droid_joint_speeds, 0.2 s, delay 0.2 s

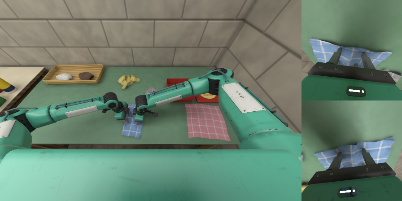R joints 77 10 -110 104 68 -62 17, 429 83 15, 2 18 -98, -99 12 0, 64. L joints 51 51 -81 117 67 -67 -29, 440 156 16, -2 -30 -95, 100 -7 0, 64. Torso joints 680. Base. Head 0 54. Camera 127 1 661, 58 0 -81, 0 -100 0

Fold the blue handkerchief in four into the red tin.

[0.01, 0.00, 0.00, 0.01, -0.02, -0.01, 0.01, 0.47, 0.00, -0.01, 0.00, -0.03, 0.05, -0.01, -0.02, 0.47, 0.000, 0.000, 0.000, 0.00, 0.00, 0.00]
